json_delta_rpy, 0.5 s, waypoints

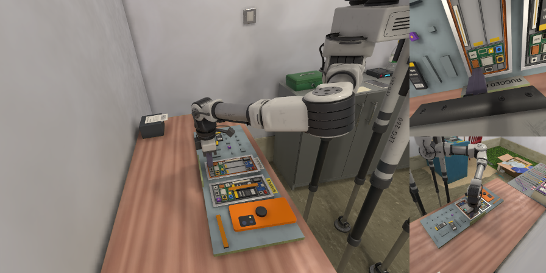R 707 12 34, 0 0 -100, 0 100 0, 0. Base. Camera 750 642 544, -5 -85 -53, -99 12 -11

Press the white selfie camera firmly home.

{"arm": {"position": {"x": -0.1, "y": -0.3, "z": -22.8}, "rotation": {"roll": 0.1, "pitch": 0.1, "yaw": 0.0}}, "base": {"forward": 0.1, "left": 0.0, "turn_left": 0.0}}
